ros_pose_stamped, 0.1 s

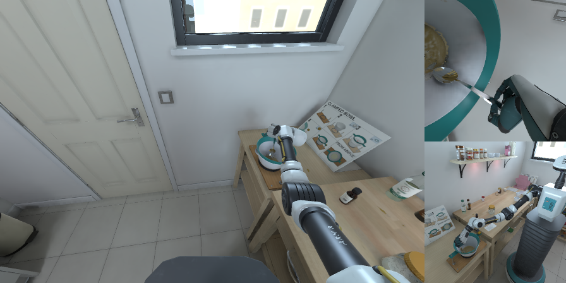R 757 -393 190, 72 -53 -45, 51 84 -18, 4, tips 17 32 107, 18 59 108, 7 44 65, -10 42 57, -22 41 52. Base. Head 0 41. Camera 80 -4 719, 75 0 -66, 0 -100 0
pose: {position: {x: 0.7567, y: -0.3926, z: 0.1896}, orientation: {x: 0.183, y: 0.831, z: -0.216, w: 0.479}}
gripper: {position: 0.0040}
thumb: {thumb_x: 0.0171, thumb_y: 0.0323, thumb_z: 0.1071}
index: {index_x: 0.0182, index_y: 0.0585, index_z: 0.1082}
middle: {middle_x: 0.0065, middle_y: 0.0441, middle_z: 0.0648}
ring: {ring_x: -0.0103, ring_y: 0.0423, ring_z: 0.0574}
little: {little_x: -0.0217, little_y: 0.0412, little_z: 0.0518}
base: {forward: 0.0000, left: 0.0000, turn_left: 0.000}
head: {pan: -0.001, tilt: 0.719}

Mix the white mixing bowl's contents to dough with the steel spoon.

pose: {position: {x: 0.7276, y: -0.4121, z: 0.1874}, orientation: {x: 0.177, y: 0.834, z: -0.220, w: 0.474}}
gripper: {position: 0.0000}
thumb: {thumb_x: 0.0163, thumb_y: 0.0346, thumb_z: 0.1058}
index: {index_x: 0.0193, index_y: 0.0528, index_z: 0.1053}
middle: {middle_x: 0.0065, middle_y: 0.0441, middle_z: 0.0647}
ring: {ring_x: -0.0106, ring_y: 0.0417, ring_z: 0.0572}
little: {little_x: -0.0213, little_y: 0.0408, little_z: 0.0520}
base: {forward: 0.0000, left: 0.0001, turn_left: 0.000}
